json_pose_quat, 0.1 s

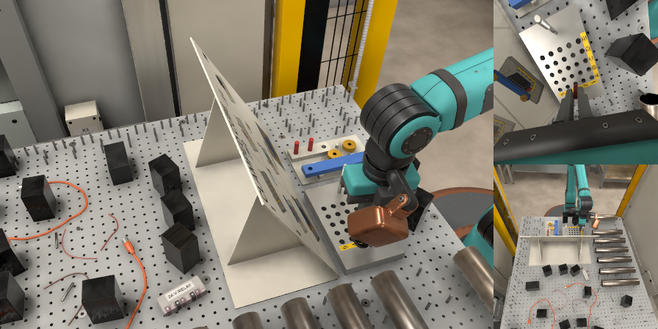R 536 -122 77, 0 0 -100, -88 47 0, 9. Base. Camera 997 151 726, -40 -56 -72, -81 58 0
{"arm": {"position": [0.536, -0.122, 0.077], "rotation": [0.000, 0.514, -0.858, 0.000], "gripper": 0.009}, "base": [0.000, 0.000, 0.000]}

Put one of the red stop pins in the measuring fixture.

{"arm": {"position": [0.536, -0.121, 0.074], "rotation": [-0.001, 0.514, -0.858, 0.001], "gripper": 0.000}}
